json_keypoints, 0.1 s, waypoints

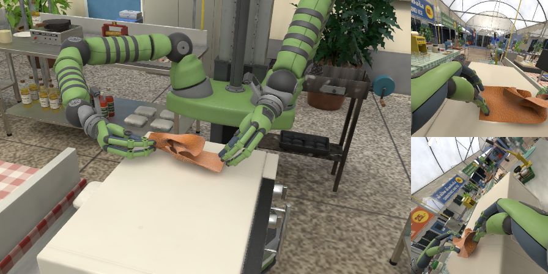R 728 -76 300, -14 99 -8, 99 14 -2, 1, tips 14 34 146, 23 49 143, 6 50 144. L 712 106 293, 43 -55 -71, -90 -35 -27, 40, tips 15 -14 146, 23 -68 144, 6 -68 144. Camera 1397 217 722, -85 -20 -48, -26 97 5
{"right": {"points": [744.6, -194.2, 309.6, 717.7, -77.2, 299.8, 738.0, -74.3, 299.4], "thumb": [14.2, 34.2, 145.9], "index": [23.2, 49.2, 143.4], "middle": [5.9, 50.3, 143.8]}, "left": {"points": [659.8, 171.8, 378.7, 685.1, 95.3, 285.0, 738.5, 116.3, 301.2], "thumb": [15.4, -13.7, 146.4], "index": [23.3, -68.4, 143.8], "middle": [6.4, -68.3, 143.5]}}

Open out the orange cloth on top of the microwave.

{"right": {"points": [744.5, -196.2, 307.5, 717.8, -79.2, 298.0, 737.6, -76.4, 297.7], "thumb": [16.1, 46.2, 144.9], "index": [21.7, 42.6, 140.7], "middle": [6.3, 47.0, 141.8]}, "left": {"points": [659.6, 173.3, 376.0, 683.6, 96.7, 281.6, 738.9, 118.3, 298.3], "thumb": [11.5, -10.1, 145.4], "index": [23.5, -68.4, 143.7], "middle": [6.4, -67.5, 143.6]}}
